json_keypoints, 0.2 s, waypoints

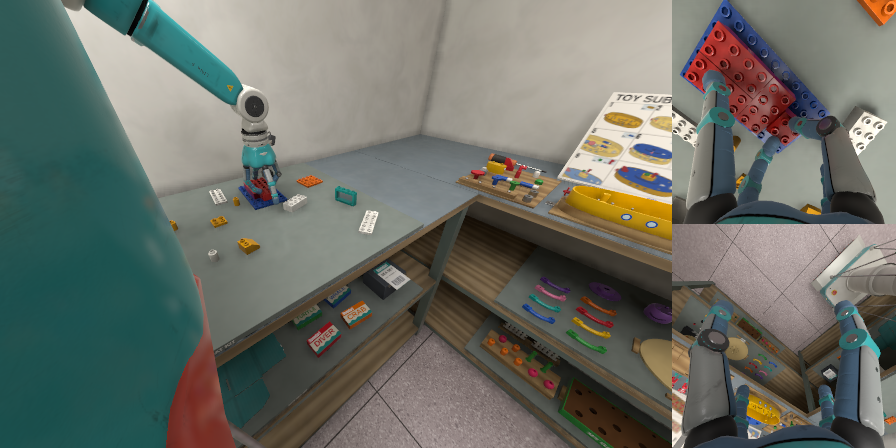R 456 -360 351, 0 0 -100, 1 100 0, 126, tips 0 -73 123, 72 0 123, 0 72 123, -72 0 123. L 331 643 52, 2 8 -100, 100 -6 2, 19, tips 0 16 122, 80 0 120, 0 -16 122, -76 0 122. Base. Head 52 34. Camera 131 69 326, 51 65 -57, 78 -62 0
{"right": {"points": [456.2, -359.8, 470.7, 455.2, -433.2, 351.0, 456.5, -287.1, 350.5], "thumb": [0.0, -72.6, 123.2], "index": [72.4, 0.0, 123.3], "middle": [0.0, 72.5, 123.2], "ring": [-72.5, 0.0, 123.2]}, "left": {"points": [328.6, 633.7, 171.9, 350.7, 642.1, 52.7, 312.1, 644.3, 51.9], "thumb": [0.0, 16.4, 122.5], "index": [80.4, 0.0, 120.3], "middle": [0.0, -15.8, 122.3], "ring": [-75.6, 0.0, 121.5]}, "base": [0.0, 0.0, 0.000], "head": [0.901, 0.602]}

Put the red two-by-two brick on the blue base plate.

{"right": {"points": [456.3, -359.8, 470.7, 455.3, -433.2, 350.9, 456.6, -287.2, 350.5], "thumb": [0.0, -72.5, 123.2], "index": [72.3, 0.0, 123.3], "middle": [0.0, 72.3, 123.3], "ring": [-72.3, 0.0, 123.3]}, "left": {"points": [328.4, 634.3, 169.6, 341.2, 643.3, 50.2, 321.2, 644.4, 49.9], "thumb": [0.0, 11.0, 120.1], "index": [84.3, 0.0, 117.2], "middle": [0.0, -8.3, 119.1]}, "head": [0.899, 0.602]}
